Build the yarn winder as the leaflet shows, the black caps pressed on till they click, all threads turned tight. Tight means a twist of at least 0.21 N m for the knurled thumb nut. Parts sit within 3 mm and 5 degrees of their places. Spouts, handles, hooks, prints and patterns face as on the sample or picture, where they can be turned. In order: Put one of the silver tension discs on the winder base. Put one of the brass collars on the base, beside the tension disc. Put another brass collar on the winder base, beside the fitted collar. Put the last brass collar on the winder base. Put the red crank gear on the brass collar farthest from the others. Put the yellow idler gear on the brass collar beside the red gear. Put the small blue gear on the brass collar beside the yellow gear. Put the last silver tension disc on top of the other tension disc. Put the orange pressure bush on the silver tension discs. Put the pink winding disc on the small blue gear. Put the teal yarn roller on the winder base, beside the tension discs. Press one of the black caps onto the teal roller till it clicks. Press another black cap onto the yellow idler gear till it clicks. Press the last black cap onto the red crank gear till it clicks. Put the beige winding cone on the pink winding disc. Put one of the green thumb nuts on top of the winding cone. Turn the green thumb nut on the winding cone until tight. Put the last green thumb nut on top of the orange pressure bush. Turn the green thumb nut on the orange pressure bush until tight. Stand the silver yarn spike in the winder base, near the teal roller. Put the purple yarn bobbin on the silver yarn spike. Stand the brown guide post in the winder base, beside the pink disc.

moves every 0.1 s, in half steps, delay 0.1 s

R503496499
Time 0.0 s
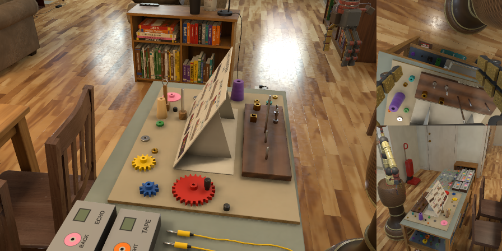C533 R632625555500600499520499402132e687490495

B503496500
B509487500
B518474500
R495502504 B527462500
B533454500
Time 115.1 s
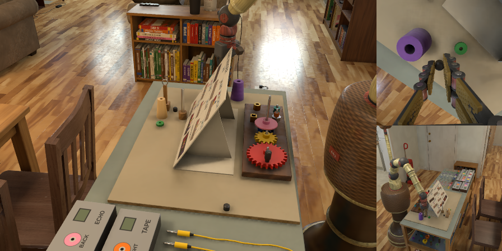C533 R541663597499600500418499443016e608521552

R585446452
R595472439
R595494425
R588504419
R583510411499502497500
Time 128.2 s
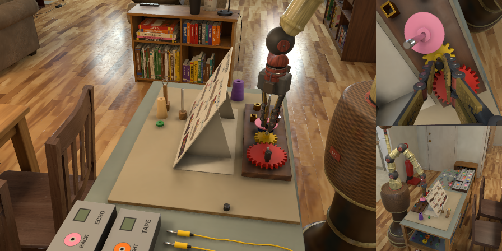C533 R569661506500600500583500444016e625504508

hold
R501498503
hold
R501498503
R501498503
hold
R502500501
R503506502
R503516502
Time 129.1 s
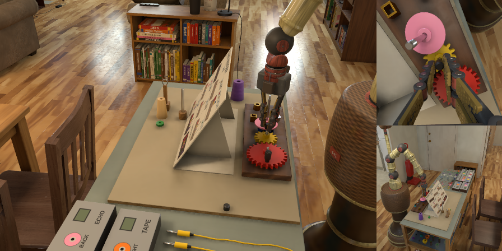C533 R569662507500600500583500444016e625505509

R503520502
R502518501
R502516501
R503516502
R503518502
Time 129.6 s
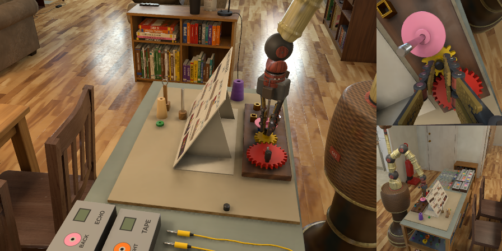C533 R569667507500600500583500444016e621507509

R503522502
R503524502
hold
hold
hold
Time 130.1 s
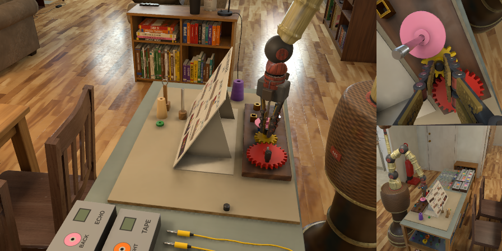C533 R569668507500600501583500444016e620508508

R502506501
R502498501
R502496501
hold
hold
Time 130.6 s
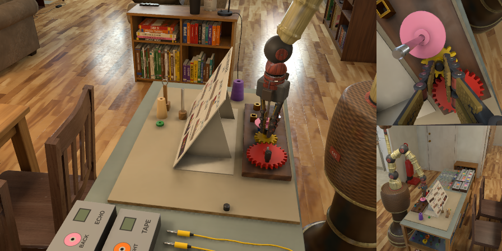C533 R569668507501600501583500444016e620508508

R502498501
R502500501
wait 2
R502500501497500501512
hold
R502500501500500500500
hold
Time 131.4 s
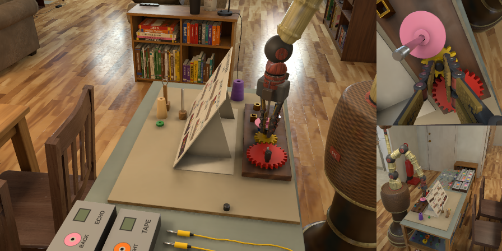C533 R569668507500600500583500444016e620508509

hold
hold
hold
hold
R502476501
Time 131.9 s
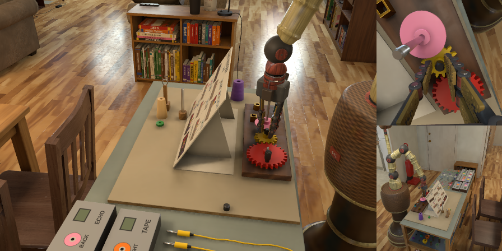C533 R569668507500600500583500444027e620508509

R498452496
R482440471
R468446443500498500500
R451464412
R441484393500498500503
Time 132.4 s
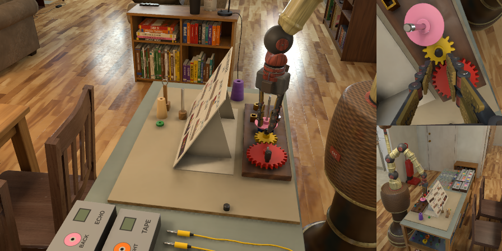C533 R565657499500600500583500444028e625504504

R437502384
R437508384497498501504
R441514386
R443520385
R443528385
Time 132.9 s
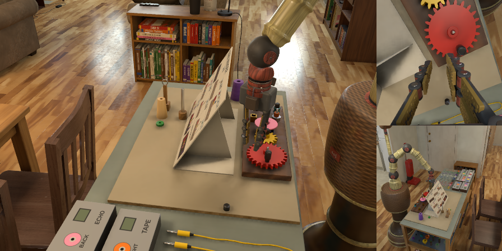C533 R550658473501600501584500445030e615510493

R442534387497502501500
R443540389
R446542393
R455544410
R465542432497502501500
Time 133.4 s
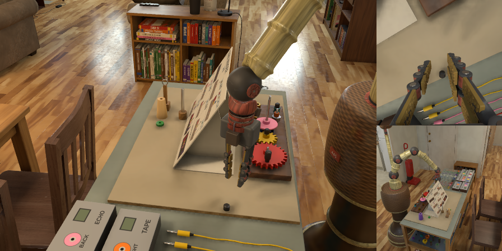C533 R534669441501600501583500445032e599527473

R480528463
R493512489
hold
hold
R501498503499500502500
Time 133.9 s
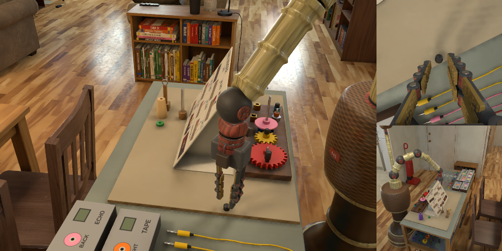C533 R530674434501600500583499444032e596532470

hold
R502500501
R501516503
R502534504
R502540504
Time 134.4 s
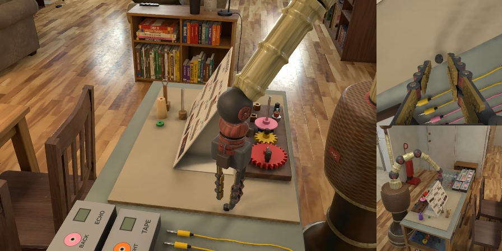C533 R530675433500600500583500444032e596532470

R501528503
R499512502
hold
hold
R502494504500500500476
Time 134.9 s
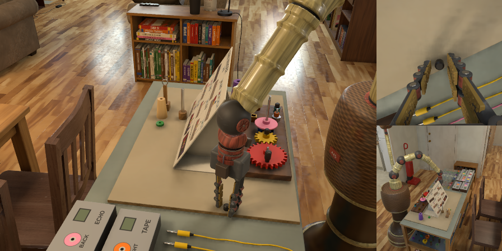C533 R530683434500600500583500444032e593537469

hold
R502496501
hold
hold
hold
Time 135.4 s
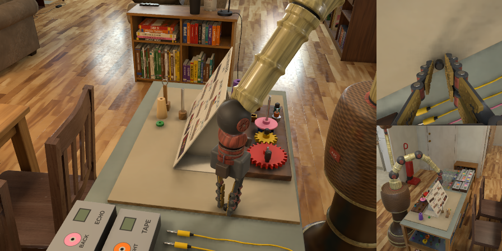C533 R530682434501600500583500444018e593537469

hold
hold
hold
hold
R504470509
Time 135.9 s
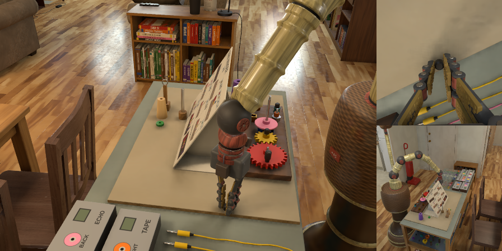C533 R530682434501600500583500444016e593537469

R511444520
R530422549
R551424580500500500500
R563430600
R568440608
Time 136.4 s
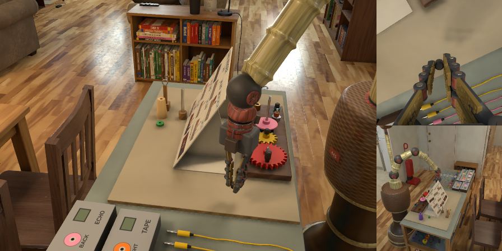C533 R539666448499600499583500444016e604520479

R569450609
R571456610
R577468611
R580482606
R577508587
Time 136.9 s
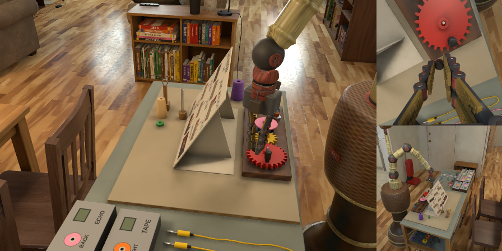C533 R555657472499600499583500444016e618508492

R561528562
R536528534
R515514513
hold
R503498502
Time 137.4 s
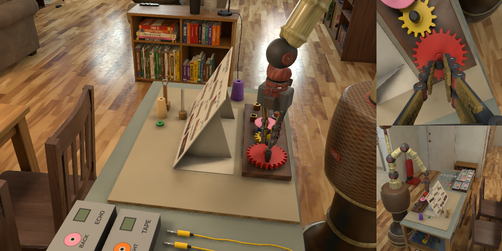C533 R565662483500600500583500444016e622506498

hold
hold
hold
R501506503
R502516504
R502522504
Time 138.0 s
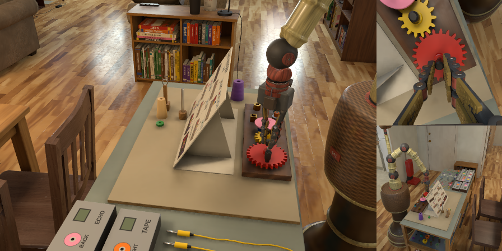C533 R566663483500600500583500444016e621507498

R501520503
R502516501
R503514502
R502518504
R501524503
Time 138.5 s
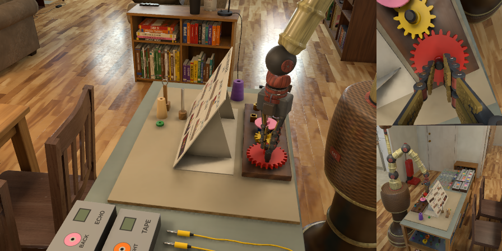C533 R566667483500600500583500444016e619509497

hold
hold
hold
R502506504
R502498504
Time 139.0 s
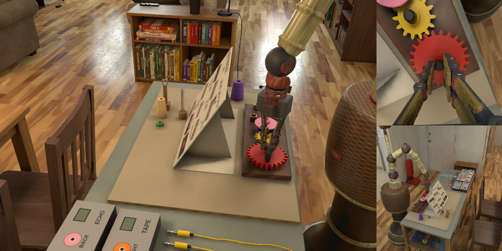C533 R566668483501600500583500444016e618510497

R502496504
hold
hold
R501498503
R501500503
hold
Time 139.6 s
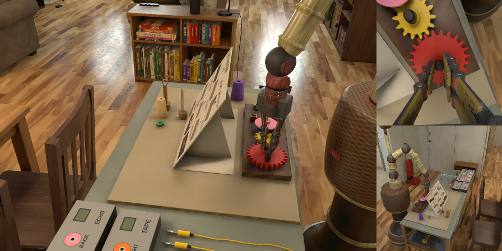C533 R566668483500600500583500444016e618510497

hold
R501500503500500500512
hold
hold
hold
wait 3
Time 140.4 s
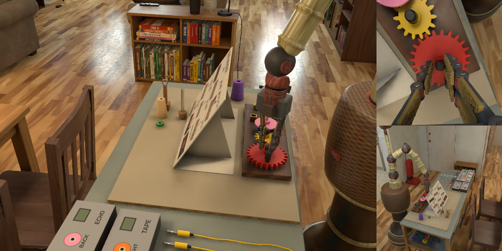C533 R565668483500600500583500444028e618510497

hold
hold
R503500502
hold
hold
R501474503
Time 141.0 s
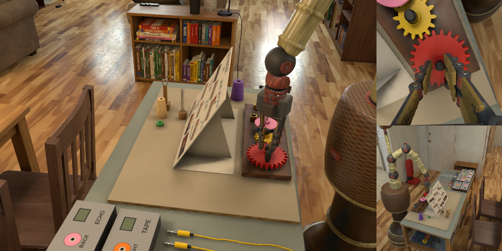C533 R565668483500600500583500444027e618510497

R499444506
R488410516500506500500
R479392532500512500504
R466382547500518500500
R460382558501522498507
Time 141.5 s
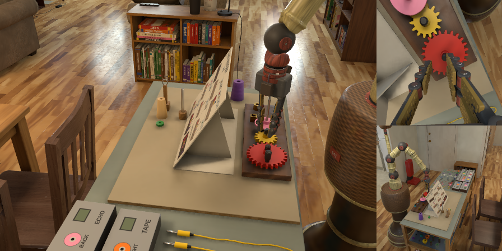C533 R561647489500600500579500438028e630500502

R455386562501524498500
R450388564503524499506
R448390567503526499500
R443396569501526498504
R429412572501524498500
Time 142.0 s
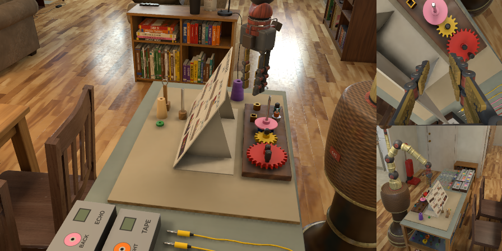C533 R549620504501600500564499423042e636494509

R414434575503522499504
R401466577502518501500
R394496578502516501504
R395526576500514500500
R398546573502514501504
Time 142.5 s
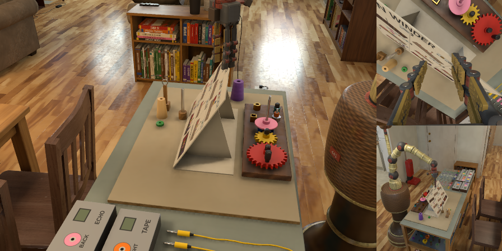C533 R526612521502600500552499414049e623498513

R408564569501512503500
R411570567501512503500
R414576566501512503500
R416578567502510504500
R417582565501510505500
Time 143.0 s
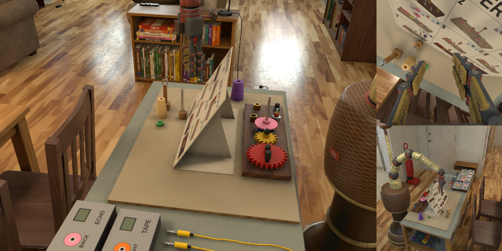C533 R500631540502600499541499409052e594519524

R418582564500510504500
R419584562501510503500
R421586561501510503500
R435580550502508504500
R453568538502506504500
